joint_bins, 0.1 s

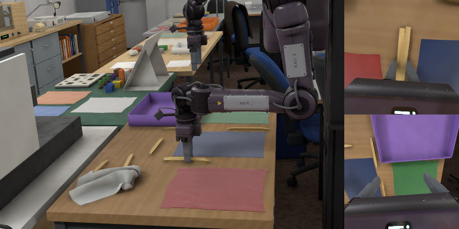R joints -37 132 19 120 -52 16 146, 409 -308 226, 0 0 -100, 0 -100 0, 110. L joints -11 -1 -7 105 -28 -94 32, 378 144 15, 0 0 -100, -5 -100 0, 23. Torso joints 838. Base. Camera 94 1630 618, 21 -93 -29, -98 -20 -7

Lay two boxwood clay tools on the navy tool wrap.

128 128 128 128 128 128 128 255 128 127 128 130 128 126 128 43 128 128 128 128
